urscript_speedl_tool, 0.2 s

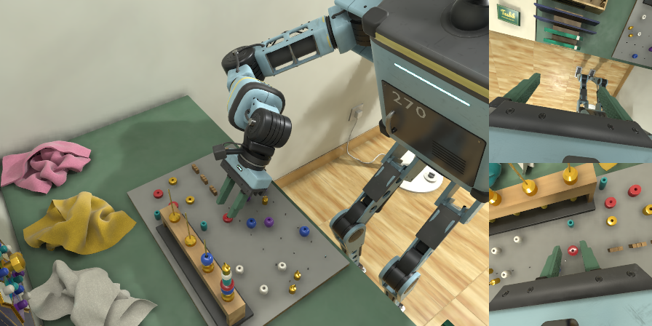R -38 679 528, -43 86 -30, -57 0 82, 36. L 391 390 252, 0 100 0, -57 0 82, 110. Base. Camera 743, 0 72 70, 100 0 0

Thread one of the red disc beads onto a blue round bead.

speedl(in_tool([-0.009, 0.004, 0.007, -0.02, -0.02, -0.02]), a=5) # right
rq_move(172) # right
speedl(in_tool([0.000, 0.000, 0.000, 0.00, 0.00, 0.00]), a=5) # left
rq_move(0) # left
set_base([0.000, 0.000, 0.00])
